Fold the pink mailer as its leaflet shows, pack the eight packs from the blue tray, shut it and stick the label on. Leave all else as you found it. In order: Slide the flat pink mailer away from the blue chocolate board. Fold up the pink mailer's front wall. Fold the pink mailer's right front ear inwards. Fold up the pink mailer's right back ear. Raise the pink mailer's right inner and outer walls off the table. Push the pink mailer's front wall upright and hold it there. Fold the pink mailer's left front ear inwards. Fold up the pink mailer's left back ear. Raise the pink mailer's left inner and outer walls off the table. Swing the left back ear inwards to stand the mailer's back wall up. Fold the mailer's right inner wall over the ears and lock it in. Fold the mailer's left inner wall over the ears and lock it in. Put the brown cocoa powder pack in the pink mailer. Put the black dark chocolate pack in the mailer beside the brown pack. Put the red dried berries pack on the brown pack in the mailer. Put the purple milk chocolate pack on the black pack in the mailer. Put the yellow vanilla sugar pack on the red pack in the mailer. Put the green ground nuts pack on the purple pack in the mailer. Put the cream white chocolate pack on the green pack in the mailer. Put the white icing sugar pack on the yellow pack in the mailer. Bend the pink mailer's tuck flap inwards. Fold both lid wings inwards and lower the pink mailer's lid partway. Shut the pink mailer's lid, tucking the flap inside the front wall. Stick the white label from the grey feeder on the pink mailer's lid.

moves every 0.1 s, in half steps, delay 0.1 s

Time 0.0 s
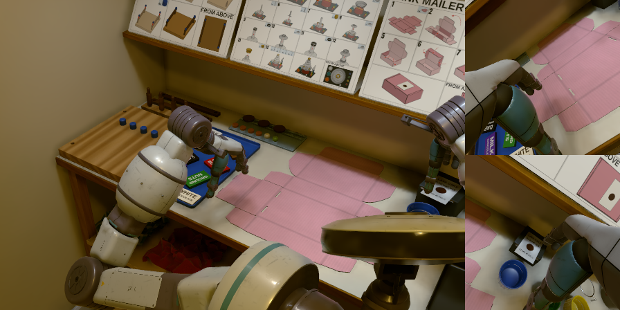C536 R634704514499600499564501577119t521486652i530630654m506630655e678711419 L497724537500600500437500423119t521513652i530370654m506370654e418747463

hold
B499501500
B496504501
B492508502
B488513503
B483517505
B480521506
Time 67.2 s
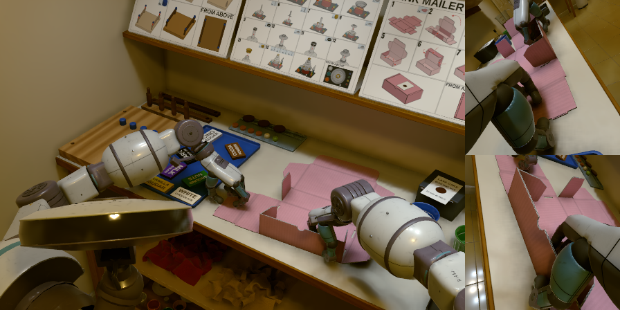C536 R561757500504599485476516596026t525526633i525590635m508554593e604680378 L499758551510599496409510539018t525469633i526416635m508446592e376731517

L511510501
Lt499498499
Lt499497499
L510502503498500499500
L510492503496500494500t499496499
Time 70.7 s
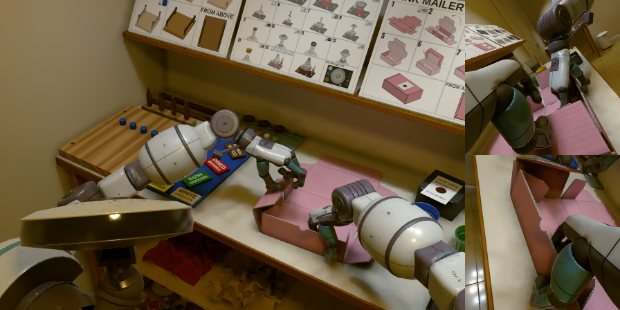C536 R562757500504599485475516596025t524526633i525590635m508554593e604680378 L542729531541589482418545535015t524466633i526416635m508446592e402734519

L507510504t499502502
Ri499512507
Rt499504498
L489502517499502502500t500502500
L467490535502502505500
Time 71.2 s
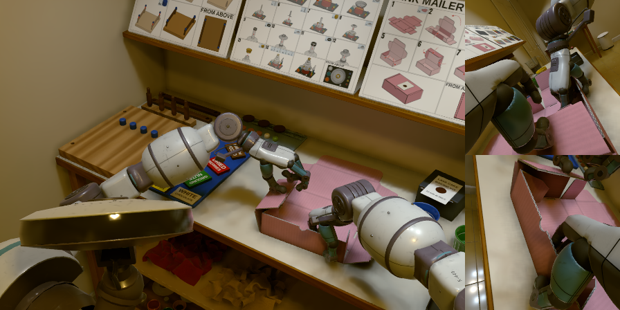C536 R562757500504599485475516596025t524526633i525590635m508554593e604680378 L544729531542589482418545535016t524467634i526416635m508446592e403735519

Rt499503498i499513507 L449488546503502508500
L443496545503502508500
Rt499503498 L441508544503502508500
L440512543503500508500e460486504
L443514541503500508500e460482504
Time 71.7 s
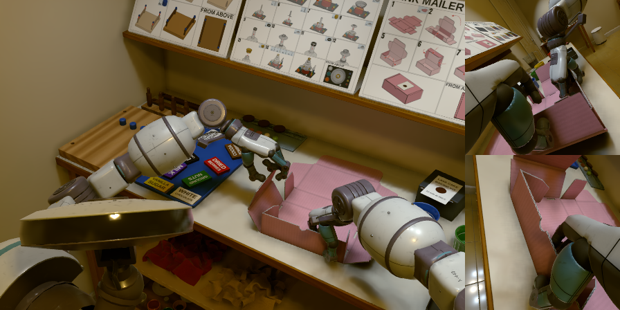C536 R562757500504599485475516596025t524526633i525590635m508554593e604680378 L528727541536592484416539538018t524469634i526416635m508446592e396731520

L450510535501500507500t500499500
L470492527502500505500t500499499
Ri499514507 L497468519
Rt499502499 L534460517507498499500
L568472530516496495500
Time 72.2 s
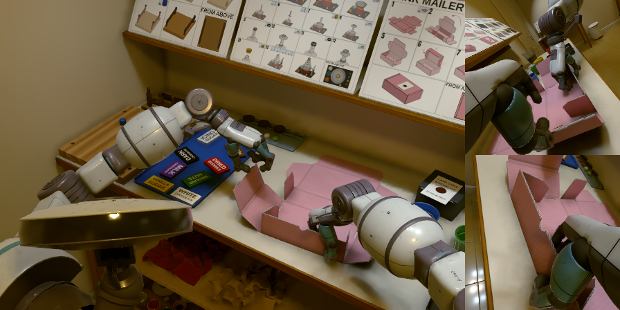C536 R562757500504599485475516596025t525527633i525590635m508554593e604680378 L520722547533594487415535539017t524468633i526416635m508446592e390727521

L587488540521494490500e559480508
R499542497488498496500 L596494545524494488500
L600494547527494487500
L600496547529492488500
L595508551523492490500
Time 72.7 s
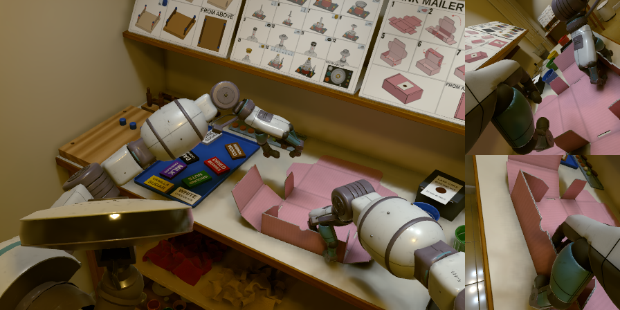C536 R562757500504599485475516596025t525527633i525590635m508554593e604680378 L543717558541591508416535542017t524468633i526416635m508446592e407721523

Ri499515506 L585528557517494493500
L567552554e557502489
Rt498501499 L545570543504498497500e539512491
Ri499515507 L526582529e517528489
L511588514
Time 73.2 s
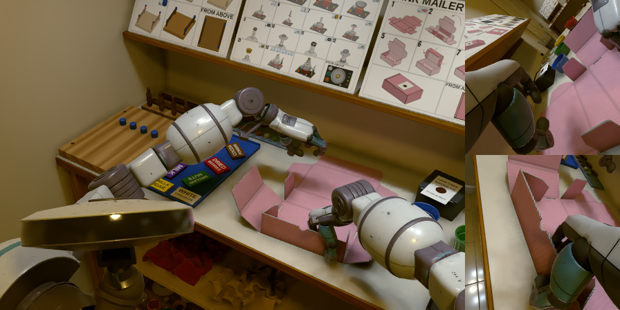C536 R562757500504599485475516596025t525527633i525590635m508554593e604680378 L560727570545588518416534543017t524468633i526416635m508446592e425721521

L503582504
Rt499501500 L498576499
L492546489
L486512475
L482486466
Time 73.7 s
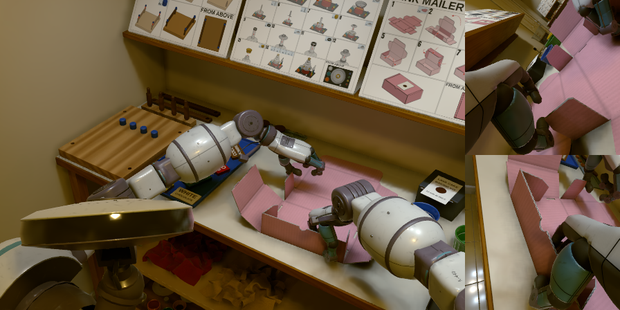C536 R562757500504599485475516596025t525526633i525590635m508554593e604680378 L560743568545587518416534543017t524468633i526416635m508446592e423731518

L481478463500500500500e458498508
L478482460t502500500e456498507
L475488458t504500501e455504504
L475498453t506500501e456510502
Rt498500500 L475508453t507501501e455514500
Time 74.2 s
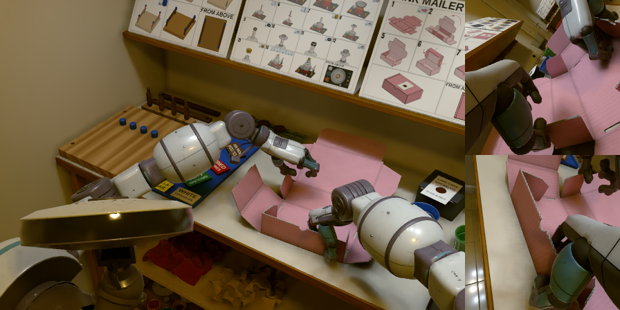C536 R562757500504599485475516596025t525526633i525590635m508554593e604679378 L553735556545587520416533543016t520467633i526416635m508446592e412731519

L475518453t508501501e454518497
Ri499516507 L476526454t508502502e456520493
L478534460t507503502
L482538466t506504502
Ri499516506 L483542471t504505502
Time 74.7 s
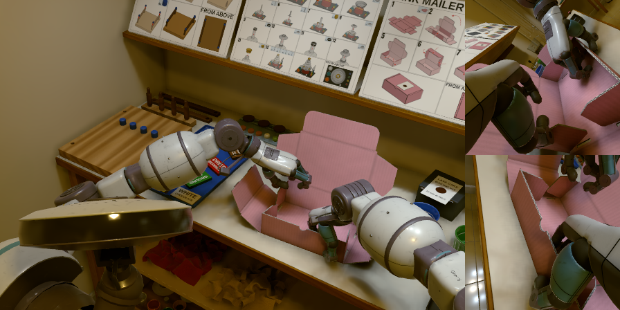C536 R562757500504599485475516596026t524526634i525590635m508554593e604679379 L546736543545587520416533543014t526465632i526416635m508446592e400734519

L488542476t502505502
L490540479t500505502
L494542481t500505502
L504542484t500505502
Rt499501499 L516540490t500505503
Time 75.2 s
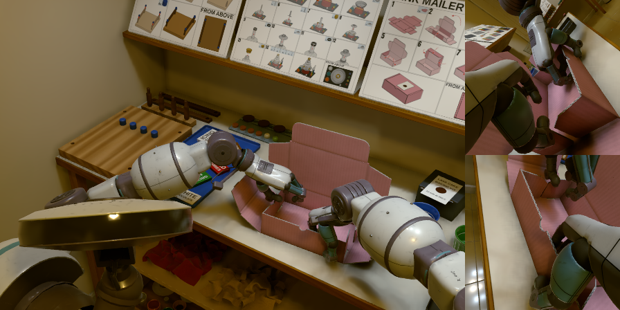C536 R562757500504599485475516596026t524526633i525591635m508554593e604679379 L542741535544587520416533543015t525467632i526416635m508446592e393738517

L521538498
hold
L512536508t504504503
hold
Rt500501500 Lt505503503
R500538500
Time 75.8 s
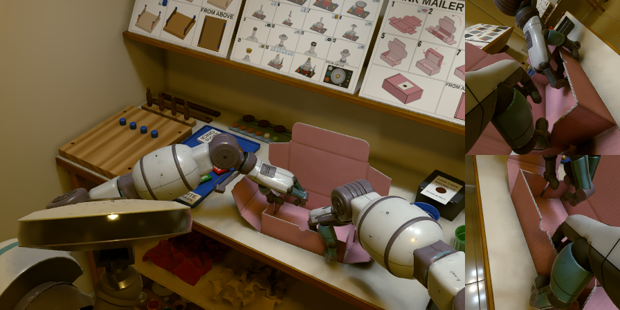C536 R562757500504599485475516596026t524526633i525591635m508554593e604679379 L543742533543588521415531543018t522469633i526416635m508446592e394738517

R504530502487500498500i499514506
R505520503
R507514504490502497500 Lt506502503
R509506505492504498500
R510500507t500502500i499502501
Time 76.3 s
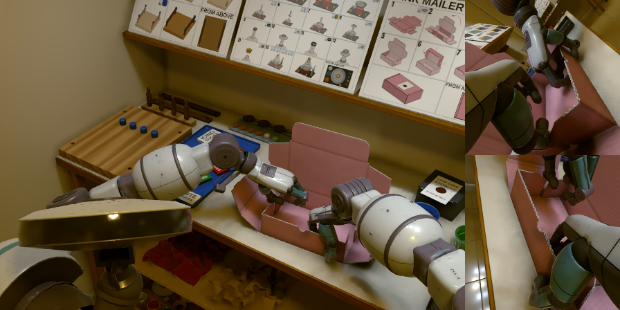C536 R562757500504598482477518595027t525526633i525593637m508554593e604679379 L543742533543588521415531543017t523468633i526416635m508446592e394738517

R509478505495504497500t500504499i500495498m500500497
R501444498496506498500t500506499i500490496m500499496e498464495 Lt506503503
R498412495498500499500t500506499i501492497m500500496e497456489 Le497518492
R504404497497490501500t500505499i501495498m500500496e496460491
R514416507503478504500t499494501i499503500m500501504
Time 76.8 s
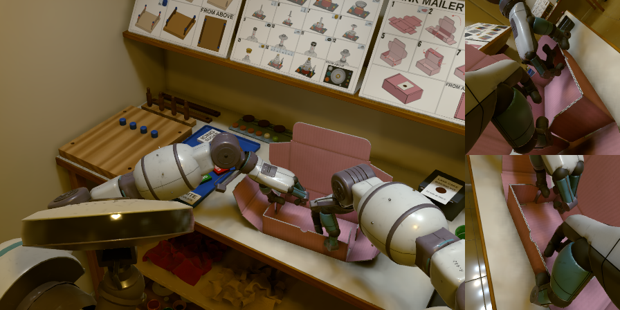C536 R562745498505598480480521596019t525531633i525587635m508554589e603673378 L543742533543588521415531543015t524466633i526416635m508446592e395737518

R523444512506470505500i499504501 Lt504505502
R532464512507468508500
R536472514511466510500t500498500i500501500 Lt503506502
R536476516512466511500
R537478515510466512500 Lt503506503
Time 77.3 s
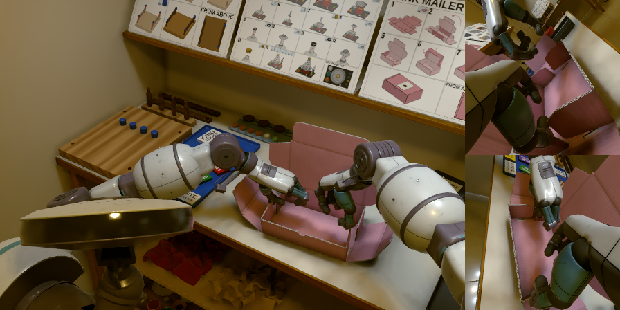C536 R567729500505599487458514590026t524526634i525590635m508555593e604673375 L543742533543588521415531543015t526466633i526416635m508446592e394737518

R537478515510466512500e500520513 Lt503506503
R536478516511464510500e498516517 Lt502507503
R536476516512464511500
R536478516511466510500
R538476517511466510500
